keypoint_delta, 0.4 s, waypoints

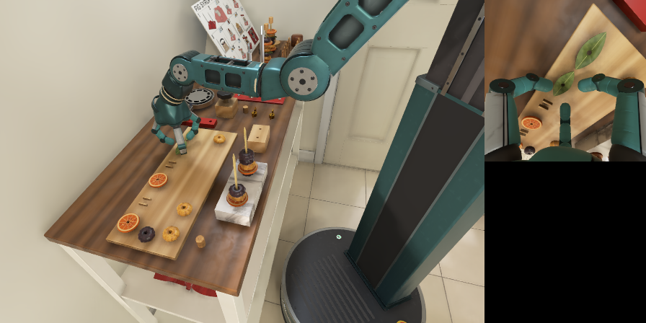R -206 484 594, 0 100 0, 98 0 -20, 44, tips 0 -30 137, 26 15 136, -26 15 136. Base. Camera 1356, -5 69 73, 100 7 0

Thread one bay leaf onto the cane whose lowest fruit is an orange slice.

R500523500495500500504501498t500500500i500500500m500500500 B500500500
